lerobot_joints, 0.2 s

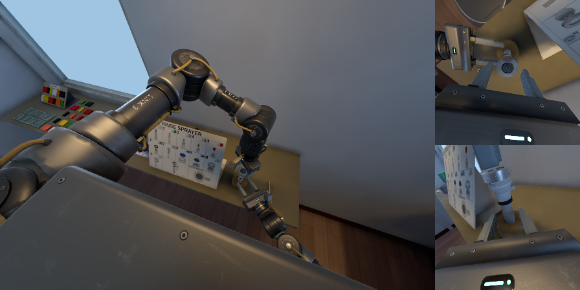R joints 3 26 -63 98 16 -1 -162, 408 -7 923, 68 71 -17, 72 -69 0, 46. L joints 90 0 -112 101 -68 -4 145, 429 13 1020, 0 0 -100, 71 70 0, 60. Torso joints 918. Camera 118 24 1604, 55 20 -81, 34 -94 0
{"right_j1.pos": 3.1, "right_j2.pos": 25.7, "right_j3.pos": -63.2, "right_j4.pos": 98.4, "right_j5.pos": 15.9, "right_j6.pos": -0.9, "right_j7.pos": -162.3, "right_grip.pos": 42, "left_j1.pos": 90.2, "left_j2.pos": -0.4, "left_j3.pos": -112.2, "left_j4.pos": 100.8, "left_j5.pos": -68.2, "left_j6.pos": -3.9, "left_j7.pos": 145.0, "left_grip.pos": 55, "t1.pos": 917.7}

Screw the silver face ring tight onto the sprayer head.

{"right_j1.pos": 4.9, "right_j2.pos": 23.3, "right_j3.pos": -63.2, "right_j4.pos": 95.5, "right_j5.pos": 15.2, "right_j6.pos": -1.2, "right_j7.pos": -161.9, "right_grip.pos": 42, "left_j1.pos": 88.6, "left_j2.pos": -0.6, "left_j3.pos": -113.1, "left_j4.pos": 99.7, "left_j5.pos": -67.5, "left_j6.pos": -5.3, "left_j7.pos": 144.1, "left_grip.pos": 55, "t1.pos": 917.7}
